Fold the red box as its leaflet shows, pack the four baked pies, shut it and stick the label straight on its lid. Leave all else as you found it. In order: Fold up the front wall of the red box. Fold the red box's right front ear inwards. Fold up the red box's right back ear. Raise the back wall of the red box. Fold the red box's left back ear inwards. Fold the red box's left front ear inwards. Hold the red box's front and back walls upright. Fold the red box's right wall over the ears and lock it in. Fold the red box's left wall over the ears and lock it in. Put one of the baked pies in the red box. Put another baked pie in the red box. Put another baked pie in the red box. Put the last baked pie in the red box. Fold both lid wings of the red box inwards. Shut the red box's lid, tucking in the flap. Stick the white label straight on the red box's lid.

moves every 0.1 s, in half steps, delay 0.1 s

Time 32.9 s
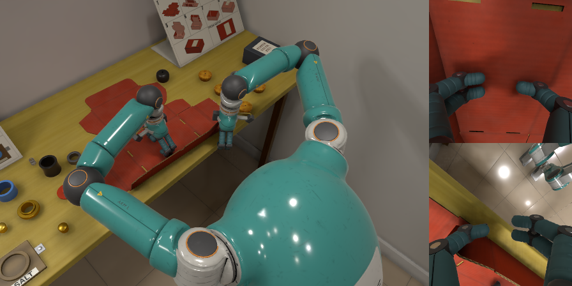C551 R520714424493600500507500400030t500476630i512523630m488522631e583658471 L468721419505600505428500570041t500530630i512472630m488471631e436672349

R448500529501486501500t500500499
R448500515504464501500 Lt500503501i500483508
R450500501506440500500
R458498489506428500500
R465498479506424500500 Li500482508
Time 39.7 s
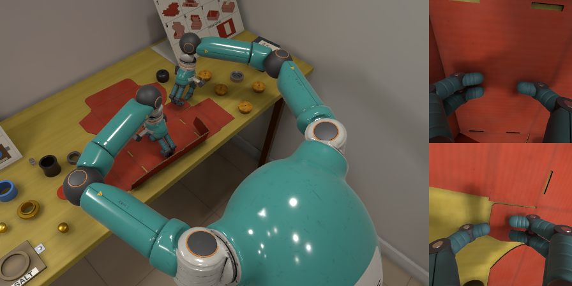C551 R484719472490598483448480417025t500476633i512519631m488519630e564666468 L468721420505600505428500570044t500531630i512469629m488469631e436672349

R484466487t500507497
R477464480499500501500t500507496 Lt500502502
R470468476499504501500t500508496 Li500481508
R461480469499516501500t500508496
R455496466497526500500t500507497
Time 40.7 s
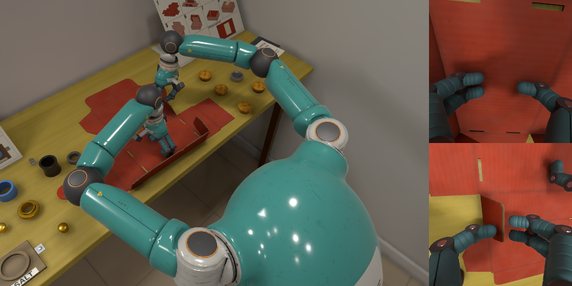C551 R467710458486598485432480429017t500485628i512519631m488519630e551662462 L468721419505600505428500570044t500531630i512470629m488470631e436672349

R463538469
R475540480t500496501
R486532491
R503500508
R518468524501500499500t500499500 Li500482508
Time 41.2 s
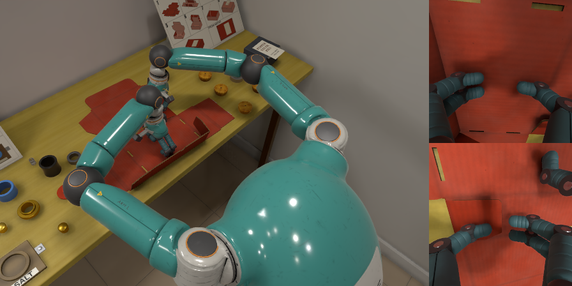C551 R461718452486598485432480429023t500479631i512519631m488519630e543666458 L468721419505600505428500570044t500531630i512470629m488470631e436672349

R531462537506500494500t500500499
R538476544510500490500
R537496545516500485500t500501499
R531510540517502480500t500505499i500496500m500496500
R520518528517504480500t500506499i500495500m500495500 Lt500501501
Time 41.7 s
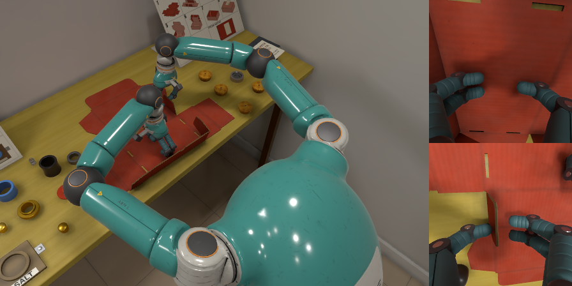C551 R470712462495600495431492428023t500479630i512519631m488519631e547661460 L468721419505600505428500570044t500531630i512470629m488470631e436672349

R511518520518504482500i500495500m500495500
R504512510511504489500t500503500i500495500m500495500
R500506503504502496500t500503500i500495500m500495500
Ri500495500m500495500 Li500483508
R500500500t500503500i500495500m500495500 Lt500500501
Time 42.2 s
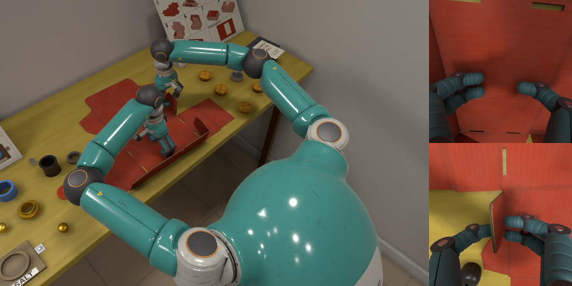C551 R473715466505600505429507430009t500486630i512512631m488511631e544660458 L468721419505600504428501570044t500532629i512470629m488470631e436672349

R506494497501496499500t500504500i500495500m500495500
R513486493504492496500t500504500i500495500m500495500
R517484489506490494500t500504500i500496500m500496500
R518484485504490496500t500501498i500498498m500499499 Lt500500502
R523486480507490499500t500504496i500496496m500498497e524480510
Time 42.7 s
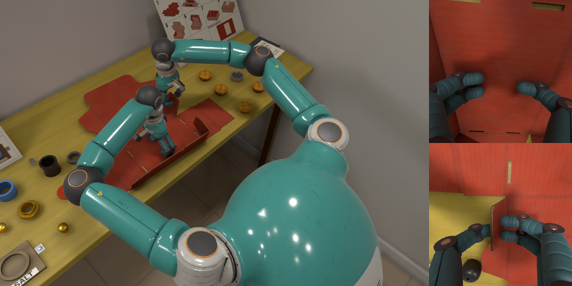C551 R475712463507599509434511426001t500488631i512508632m488507631e546658459 L468721419505600504428501570044t500531629i512470629m488470631e436672349

R527488476511490500500t500506494i500494495m500496496
R530494473513490499500m500497498 Lm500498501
R528498472513490499500t500507496i500492496m500497499
R530504470513490499500 Li500485508m500500501
R530510470513490499500m500498500
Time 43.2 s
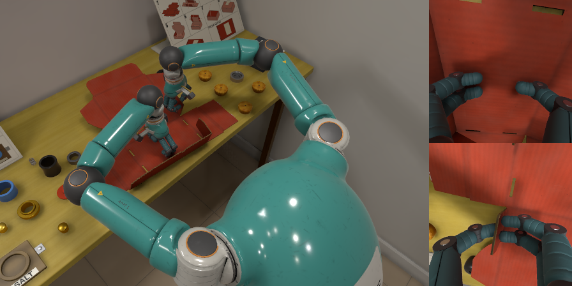C551 R483709457505598520440519422001t500489630i512509632m488505629e552653462 L469721419506600504429501570044t500529629i512468629m488467631e436672349

R528518472513492496500 Li500487509m500502502
R526526475511494494500 Lt500503502
R524532479510494496500 Li500488509m500503502
R521536482508496497500i500490494m500499500 Lm500503501
R513538490 L496538499m500503501
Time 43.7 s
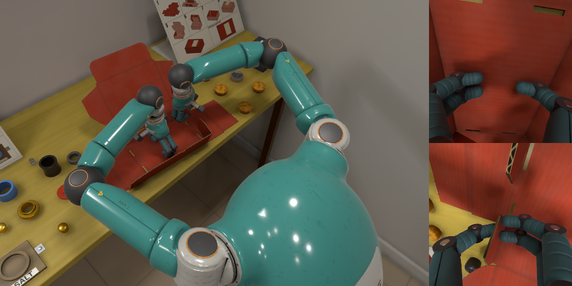C551 R490713450504595532446529421002t500488629i512509632m488505630e555653463 L469721419506600504429501570044t500530630i512469630m488468631e436672349

R504540496 Lt500503502m500503501
R500540500 Lt500503501m500503500
R497544503 Li500487508m500503500
R496544504500500497500i500495498 Lm500503500
R494540506 Li500487509
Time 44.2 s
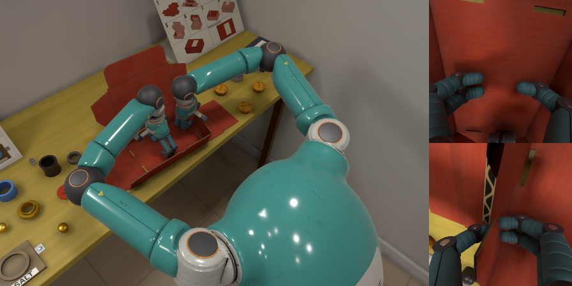C551 R492720449505594533446530421000t500488629i512505628m488506630e555656463 L469721419505600504429501570043t500531629i512470630m488470631e436672349

R496536507i500498501m500496498
Li500487509
hold
hold
L493528501
L493518501m500500501
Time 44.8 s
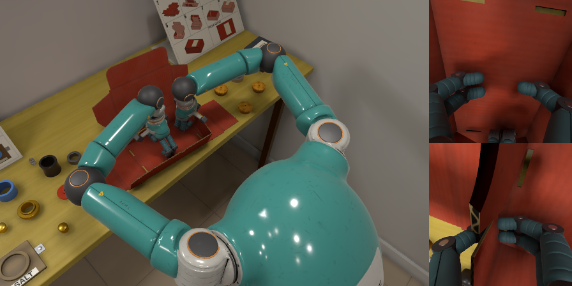C551 R491721448504595532446529421000t500487630i512503625m488504629e555657464 L470721419505600504429501570043t500532629i512470630m488471631e436672350

L493506499503500500500m500499500
L490490493506502500500t500499500
L479460479511510497500t500498499m500499499
L463434466517514492500i500493501
L438440457520510486500i500507495m500499500
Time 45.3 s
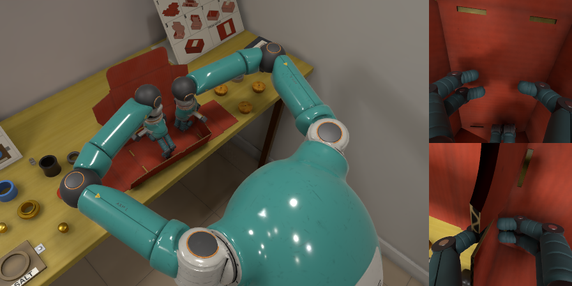C551 R491721448504595531446528421000t500487630i512503625m488503629e555657464 L468716417506600507431499572049t500532630i512459638m488471631e434670345

L415460452520506483500i500511493
L407476452520504483500i500510494
L403480453518502482500
L403484459518502482500
L405488470520502480500
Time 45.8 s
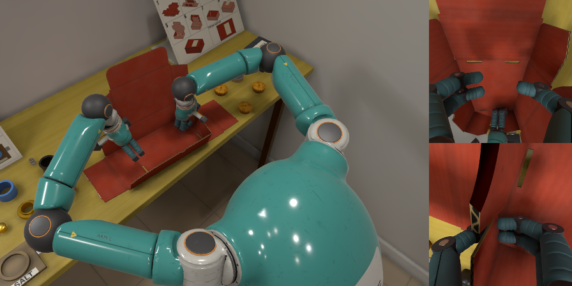C551 R491721448504595531446529421000t500487630i512503625m488503629e555657464 L447704403521594525435494576044t500531629i512469631m488470631e425670318

L421504505516500482500
L442520538513500484500
L473536547509502489500
L501544533
L523538503499500501500e500506489
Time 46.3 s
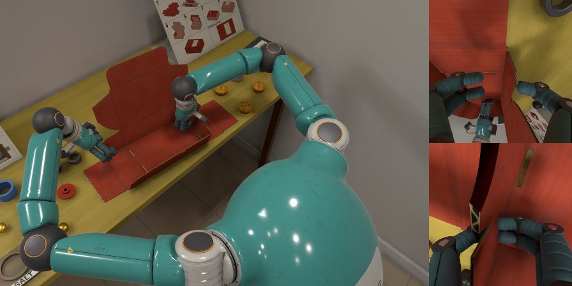C551 R491721448504595531446529421000t500487630i512503625m488503629e555657464 L430706405536585538435494576044t500531629i512469631m488470631e425675313

L535524476494498508500
L547512462489498514500
L558504465484498515500
L564500490483498517500
L565502520483498517500
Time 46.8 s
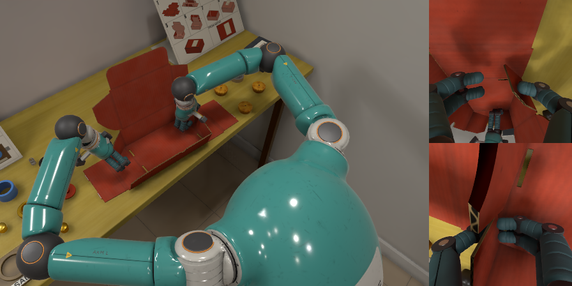C551 R491721448504595531446529421000t500487630i512502625m488503629e555657464 L441711399527591532434493575045t500532630i512469631m488470631e424673308

L565502543486500517500
L561502553487500516500
L546504555489498511500
L531506554491500508500
L510508544
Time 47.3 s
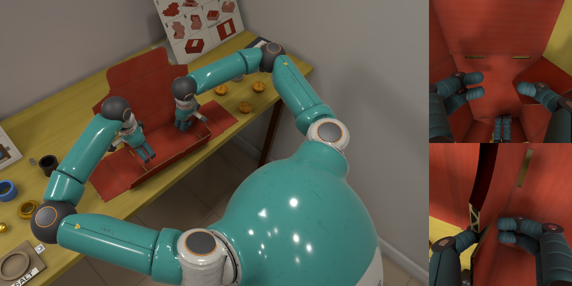C551 R491721448504595531446529421000t500487630i512503625m488503629e555657464 L457711409513597520434493575044t500531629i512469631m488470631e427670328

L496506535
L491506520
L497500503500500500500t500499500i500505500m500504500
L511478475501500504500t500494500m500505500
L526456446503498508500i500505500m500505500
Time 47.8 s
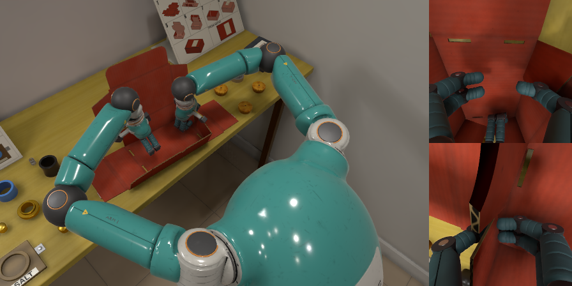C551 R491721448504595531446529421000t500487630i512502625m488503629e555657464 L459711415511598519435493575042t500530629i512470631m488471631e429670335

L531456429501490507500t500499500i500501500m500500499
L530466425499480504500t500497499i500503499m500503499
L526482418492464500500t500492496i500507497m500507497
L524494414487452496500t500501500i500501499m500501500
L522502411486446491500t500497499i500505499m500504499e493476448
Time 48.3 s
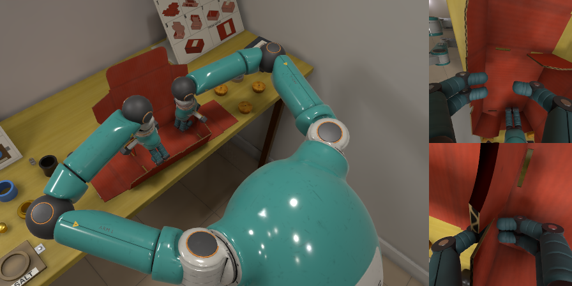C551 R491721448504595531446529421000t500487630i512502625m488503629e555657464 L467701396502598520424489564029t500524628i512476630m488476630e427663324

L522504411486446491500t500504502i500499501m500498501
L522504411484446493500t500498500i500502500m500502500
L519502419486450494500t500501501i500498501m500499501
L510502451492468494500m500499501
L501502484
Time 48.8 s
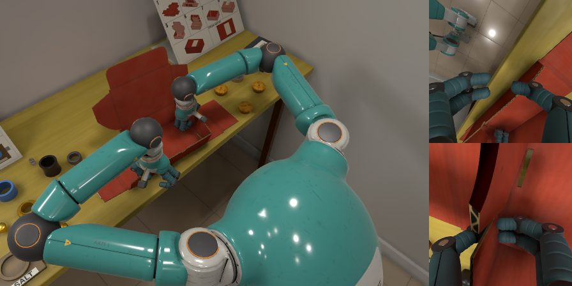C551 R491721448504595531446528421000t500487630i512502625m488503629e555657464 L473701371500600509402498521027t500523629i512479630m488479629e426657311

L499502501499498499500
hold
hold
hold
hold
L496502507
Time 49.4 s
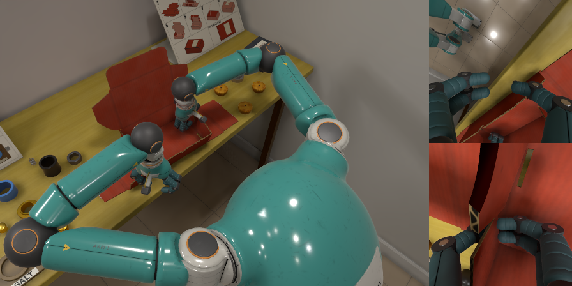C551 R491721448504595531446529421000t500487630i512502625m488503629e555657464 L474701369501600508401499516029t500523629i512477630m488477630e426657309

hold
hold
hold
L493538507
L489570511
L477564523
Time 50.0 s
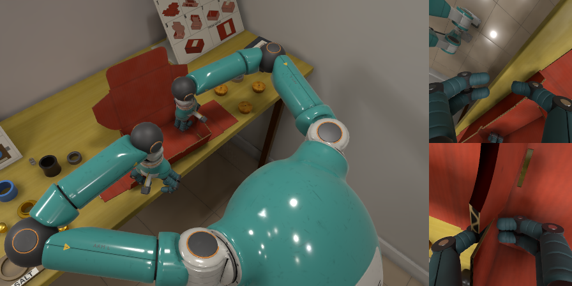C551 R491721448504595531446528421000t500487630i512502625m488503629e555657464 L473704369500600507401499516029t500523629i512477630m488477630e425658309

L467542535
L460522548
L460508554
L464502558500506500500e501502530
L473502558499514501500
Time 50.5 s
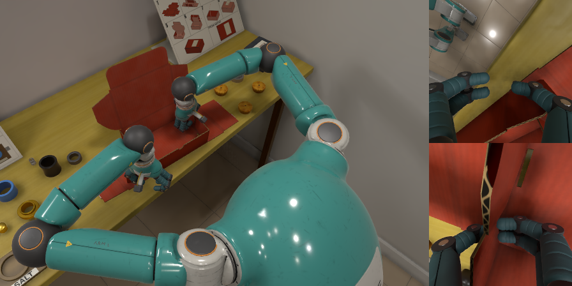C551 R491721448504595531446529421000t500487630i512502625m488503629e555657464 L465714379501600507401500515029t500523629i512477630m488477630e425665312

L487500555500536503500t500501501
L503500551500560506500
L515498544501572507500
L524500535501574507500
L530500524500576506500t500501500
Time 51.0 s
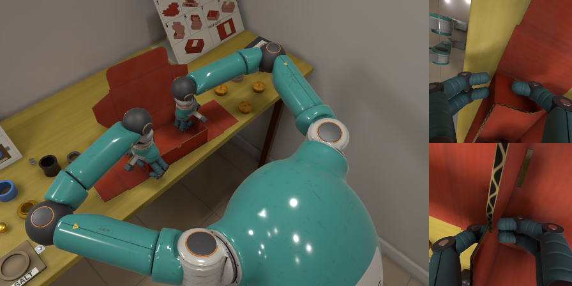C551 R491721448504595531446529421000t500487630i512502625m488503629e555657464 L464714392500600507415497553029t500524630i512477630m488477630e426667325

L531500514500578506500
L525502506500580506500
L517502503500580506500
L511502500500580506500t500499500e501496504
L507502501500574506500i500501500
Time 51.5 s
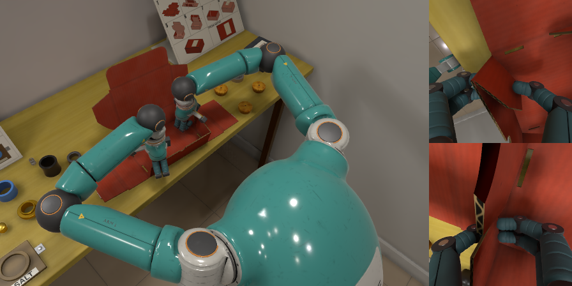C551 R491721448504595531446529421000t500487630i512502625m488503629e555657464 L471713395500600507474493596031t500525630i512476631m488477630e428668331

L501502501500546503500
L497502503500510500500i500502500
L494504506500474497500t500499499
L491504506499446496500i500503499
L489502506497434494500
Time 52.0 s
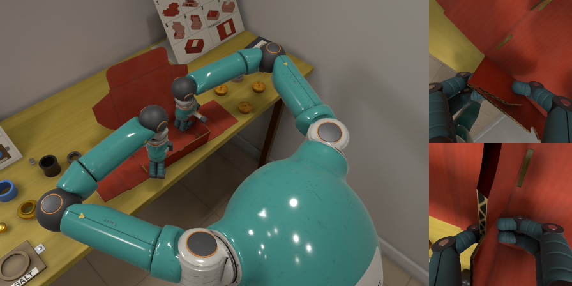C551 R491721448504595531446529421000t500487630i512502625m488503629e555657464 L473713394500600508500492600031t500525630i512476631m488477630e428668331

L486500506499434493500
L482500504500432494500t500499500i500502500
L479502504500436494500
L484502504500462497500
L492502503499488499500i500502499
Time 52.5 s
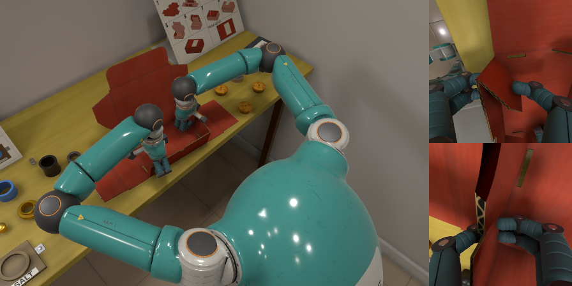C551 R491721448504595531446529421000t500487630i512502625m488503629e555657464 L469713395500600507441494581029t500524629i512477631m488477630e428667330

hold
hold
L499502504500500500500t500501500i500499500
Lt500510506i500491506m500490507
Lt500534511i500464513m500464513
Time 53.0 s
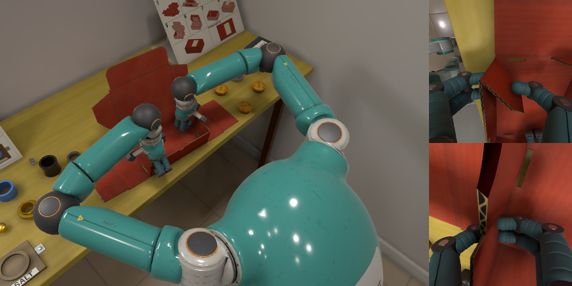C551 R491721448504595531446529421000t500487630i512502625m488503629e555657464 L469713395500600507437495577030t500524630i512477631m488477631e428667330

L497502503t500558505i500437506m500437506
Lt500562493i500433492m500434492
Lt500548485i500455487
Lt500526487i500477487m500478488
Lm500491494
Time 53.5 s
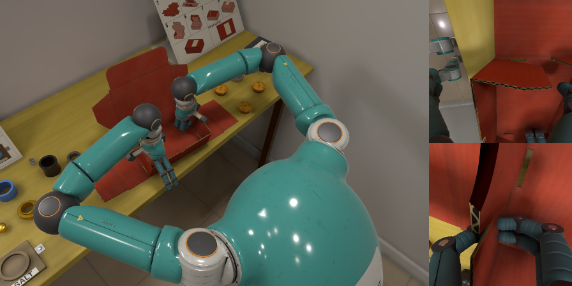C551 R491721448504595531446529421000t500487630i512502625m488503629e555657464 L469713395500600507437495577126t500596630i512403633m488404633e428667330

hold
hold
L494470503501498493500
L489424500504494482500
L469424494514494469500
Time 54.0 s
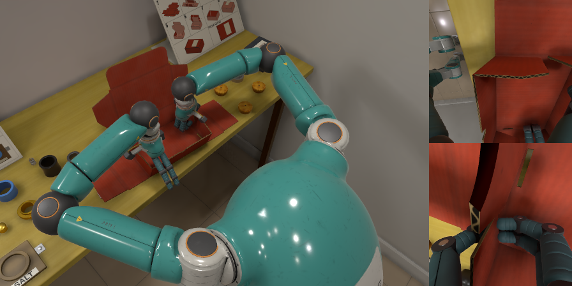C551 R491721448504595531446528421000t500487630i512502625m488503629e555657464 L468708395504600508436496577126t500602626i512398629m488398629e427666329

L446460488527498456500e482510391
L432496486538500451500
L434516487543496452500
L449536497541492453500
L465554507541488456500
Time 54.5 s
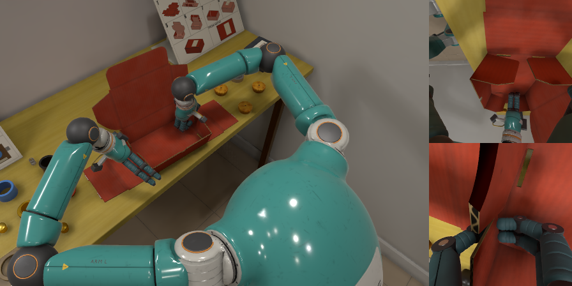C551 R491721448504595531446529421000t500487630i512502625m488503629e555657464 L455701392541583538433500574126t500602626i512398629m488398629e425670301

L486554525533484468500
L505542542521482479500
L507524550510490490500
L491514548503500497500
L490506541500512500500
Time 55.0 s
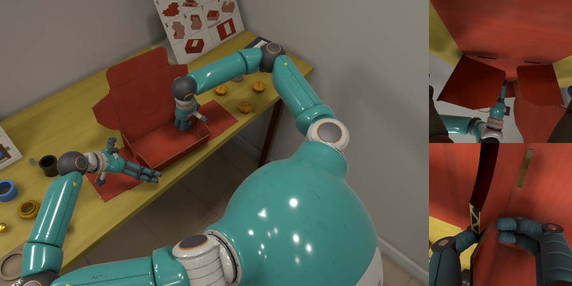C551 R491721448504595531446528421000t500487630i512502625m488503629e555657464 L454711400552562559425500566126t500602626i512398629m488398628e427683291

L503504531500524500500t500498501i500502501
L507504521500520500500t500490509i500511507
L501504513t500488510i500513508
L497504508t500489510i500513509
L497504508t500502498i500511507
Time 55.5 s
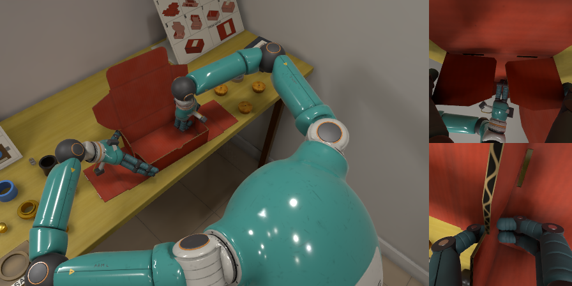C551 R491721448504595531446529421000t500487630i512502625m488503629e555657464 L454711405559561552434500575126t500595632i512408635m488397628e426687302

L497506508497500500500t500498501i500502501m500502502
L497506508t500491505i500508504m500507506
L494504508t500481510i500515507m500512509
Lt500478511i500520509m500515511
L497504508t500482508i500521509m500513509
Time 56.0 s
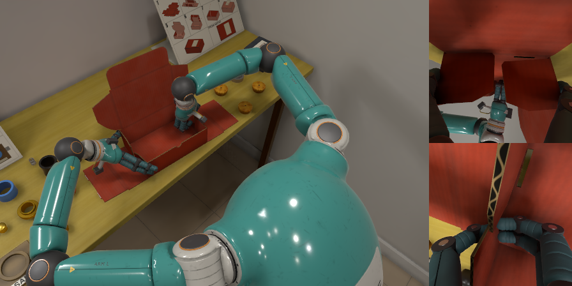C551 R491721448504595531446528421000t500487630i512502625m488503629e555657464 L453711406559562551434500576126t500588636i512410637m488401631e426687304

Lt500484507i500523509m500512508
Lt500486507i500523510
Li500524510
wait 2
R499518507 Li500524510m500509506
R497508508
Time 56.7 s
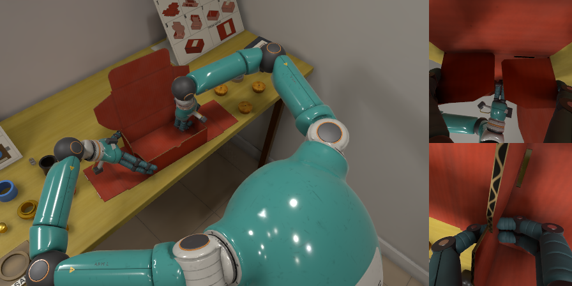C551 R491721448504595531445528421000t500487630i512502626m488503629e555658464 L453711406559562551435500576126t500586638i512412637m488404633e426687304

R493506510506494497500 L497504506500496500500
R489508508506492497500 L499504501500494500500
R484508507503492497500e489496494 L497504500500492500500t500486506i500525510m500507505
R484508507503490497500 L497504500500492500500
R483508506504490499500t500508494i500498499 L499504499500492500500
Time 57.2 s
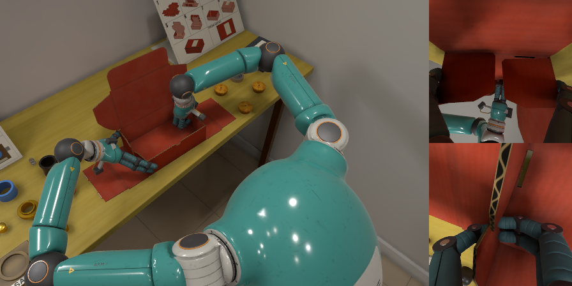C551 R490721450504595531448529420000t500487631i512503628m488504629e555657464 L452711407558561553432500574126t500586638i512412638m488405634e426687302

R483508506504492499500 L497504497499492501500
R489508503503494497500 L497504500499494501500i500526510m500506504
hold
L499504501500498500500
hold
Rt500506496m500499500 Lt500487506i500527510m500505503
Rt500502499i500500499
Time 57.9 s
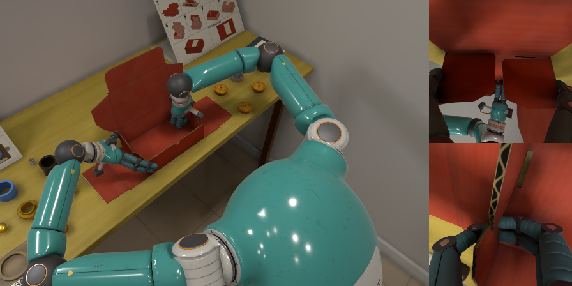C551 R487721451503595532452529417000t500487632i512503628m488504629e554657463 L452711406556562556429500571126t500586637i512413638m488405634e426686301

Rt500499500i500501500m500501500
Rt500498500i500503500m500502500 Li500528510m500503502
Rt500497499i500505500m500504500
Rt500496499i500506500m500505500 L499504501
Rt500489499i500517501m500515501
Rt500491498i500523501m500516501 Li500529511m500502502
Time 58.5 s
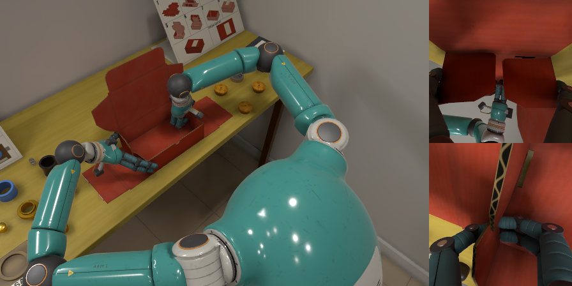C551 R487721452503595532452530417005t500483632i512504628m488507629e553657463 L452711406556562556429500571126t500586637i512413638m488405634e426686300

Rt500495498i500524501
Ri500524503 Lt500489505i500528510m500512507
Ri500521504 Li500527510
Ri500519504
Ri500515505 L499506504m500507504
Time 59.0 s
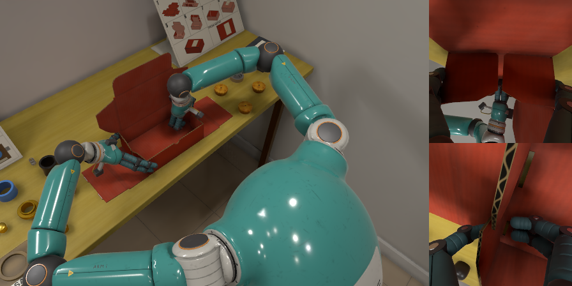C551 R487720451503595532453530417030t500476629i512523627m488522630e553656463 L452711406556562555430500571126t500583639i512417640m488410637e426686300

Ri500513505 Li500527509
Ri500512506 L500506503
Ri500511507
L501506501
Ri500510508
hold
R499514501i500510508 L501506501
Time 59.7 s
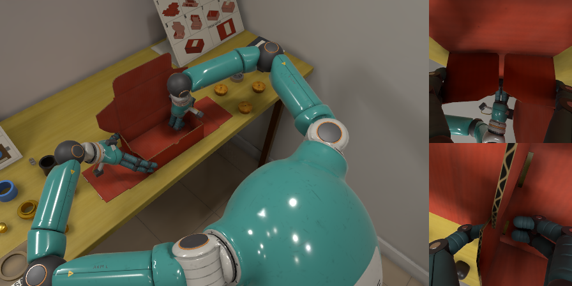C551 R487720451503595532453529417031t500476629i512525628m488522630e553656463 L452711406556562555430500571126t500584639i512417641m488411638e426686300

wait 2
Ri500511507
R499516501503502500500
R497506497499508501500i500510507 Lt500488506i500525509m500507504
R494496491493516504500i500511507
R490490482487524507500 Lt500485507i500528510m500511505
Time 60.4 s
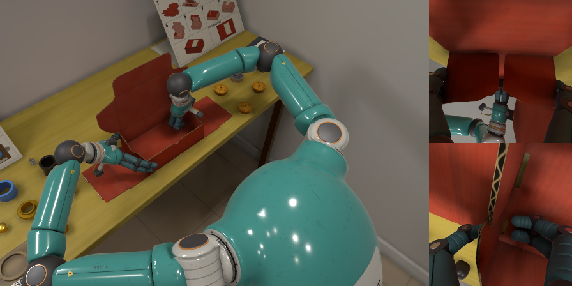C551 R487719451503595531451529418030t500476629i512523632m488522630e553656463 L452711406556562555430501571126t500584638i512418641m488412638e426686300

R490484476484526510500i500507503
R496466479482514513500t500501499i500512502
R504446482483496514500t500505498i500502499m500498499
R518432487489464508500t500508497i500496498m500496499
R530430493492432503500t500508497i500491497m500495498 Lt500483508i500528509m500506504
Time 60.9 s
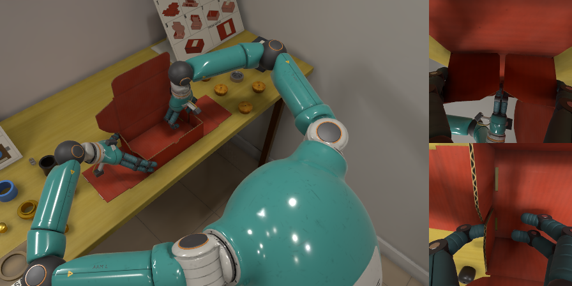C551 R486712445497599517438512422038t500474630i512538638m488522630e557654464 L452711406556562555429501571126t500585638i512419642m488415639e426686300

R537448506496414499500
R540470520500406494500i500497499m500498499
R539490531501404493500t500494502i500498495m500505502e552500513
R538500538504402493500i500494495
R537502540504400493500t500495502i500504500m500504502
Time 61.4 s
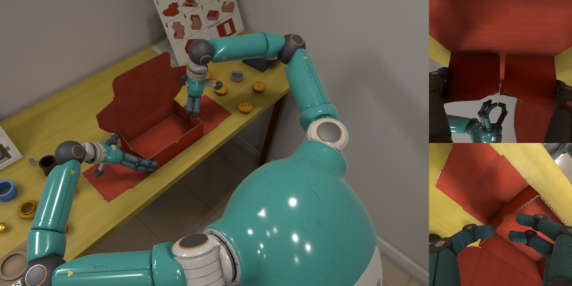C551 R495700448490599507511508401025t500481627i512529634m488518629e572651468 L452711406556562556429501570126t500586638i512419642m488415640e426686300

R538504538504402493500t500498501i500496499
R538504538504402496500m500501500
R535508535504402496500
R532510533506402497500
R532514530506402500500e538506502
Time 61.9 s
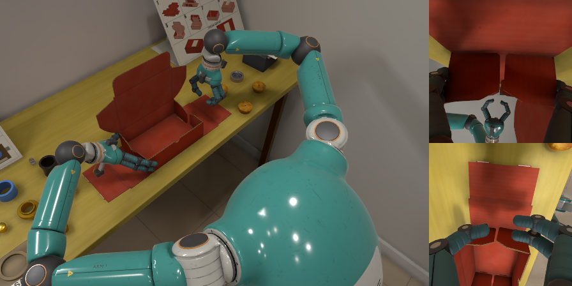C551 R506700458491600501586508450030t500476630i512524631m488523631e584655470 L452711406556562556429501570126t500586638i512419642m488415640e426685300

R531518528506402500500e538508502
R530520527504400501500e534508500
R528520526506402503500 Li500526508m500507503
R528520526504402504500
R528520526504402504500
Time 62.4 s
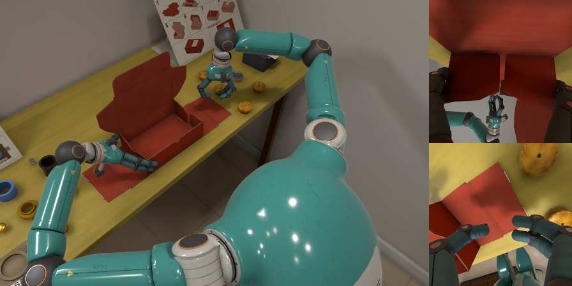C551 R514705465491600496592510539030t500476630i512524631m488523631e594657471 L452711406556562556429501570126t500586638i512419642m488415640e426686300

R527522524504408501500
R515512516504444501500
R506504506501478501500
R500502500500496500500
hold
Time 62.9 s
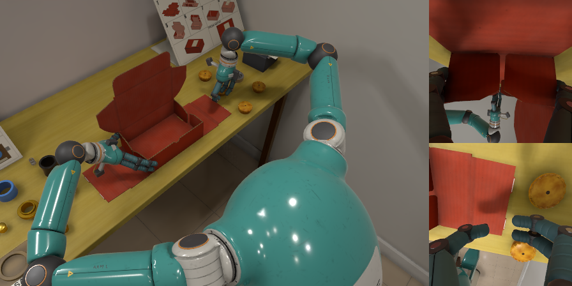C551 R520709470492599493551510586030t500476630i512524631m488523631e599660470 L452711406556562556429501570126t500586638i512419642m488416640e426686300

hold
hold
hold
R499498499
hold
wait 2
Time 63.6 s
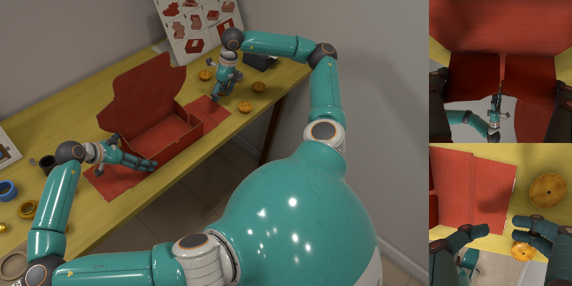C551 R520709470492599493551510585030t500476630i512524631m488523631e598660470 L452711406556562556429501570126t500586638i512419642m488416640e426686300

R501506499 L504506496
R503512497 L509506489
R504514496500498500500 L511508486
R503512494 L511508483
R503512494 L511506483
R503512494500498500500 L511506486
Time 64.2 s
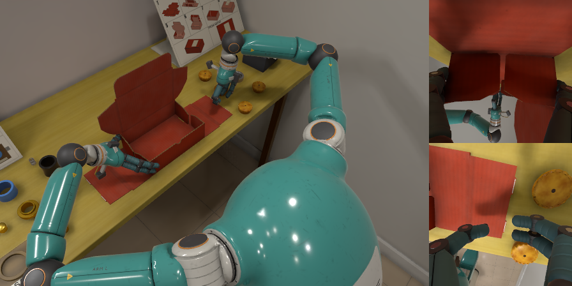C551 R520711469492599493550510586030t500476630i512524631m488523631e599660470 L454711404555562556428501570126t500586638i512419642m488416640e426685297

L507508490
hold
hold
hold
R499524501
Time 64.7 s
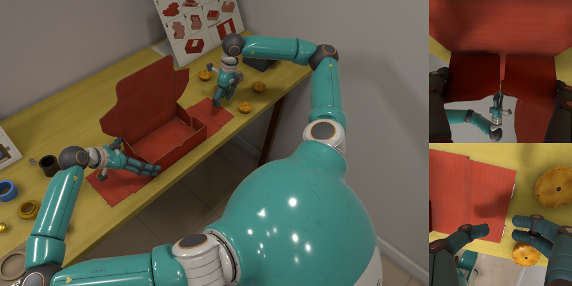C551 R521713468493599493549510586030t500476630i512524631m488523631e600661470 L455711402555562556428501570126t500586638i512419642m488416640e426685295

R497544503
R497546500
R499536499
R494524497
R490514493 Lt500481508i500525508
